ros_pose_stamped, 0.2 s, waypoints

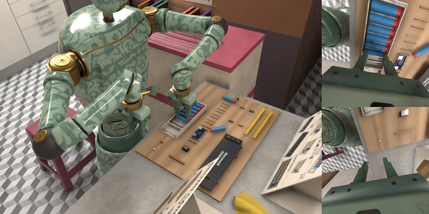R 378 -200 140, -1 0 -100, 100 -2 -1, 44. L 410 33 49, 0 0 -100, 100 -3 0, 44. Base. Camera 916 -653 851, -51 55 -66, 78 62 -8
right_pose: {position: {x: 0.3784, y: -0.1997, z: 0.1402}, orientation: {x: -0.714, y: -0.700, z: 0.004, w: 0.004}}
right_gripper: {position: 0.0439}
left_pose: {position: {x: 0.4102, y: 0.0325, z: 0.0488}, orientation: {x: 0.717, y: 0.697, z: 0.003, w: 0.000}}
left_gripper: {position: 0.0439}
base: {forward: 0.0000, left: 0.0000, turn_left: 0.000}

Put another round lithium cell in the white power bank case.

right_pose: {position: {x: 0.3780, y: -0.1998, z: 0.1405}, orientation: {x: -0.714, y: -0.700, z: 0.003, w: 0.003}}
left_pose: {position: {x: 0.4093, y: 0.0328, z: 0.0532}, orientation: {x: 0.717, y: 0.697, z: 0.004, w: 0.002}}
